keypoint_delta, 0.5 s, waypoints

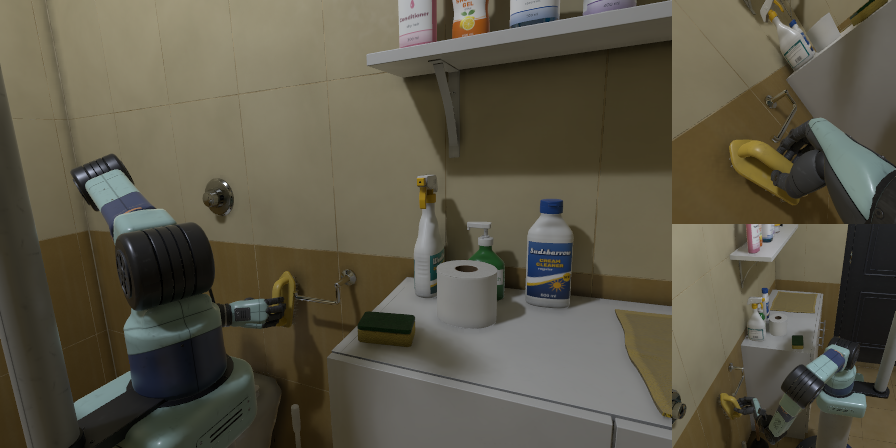R -197 427 1057, 48 21 85, 88 -10 -47, 21, tips 15 27 124, 22 64 126, 4 63 126, -12 61 122, -28 60 109. Camera 1148, -1 20 98, 100 6 0

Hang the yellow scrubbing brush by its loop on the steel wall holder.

R558504469515494494488498508t501522493i499489497m501494498r500495498l500500500
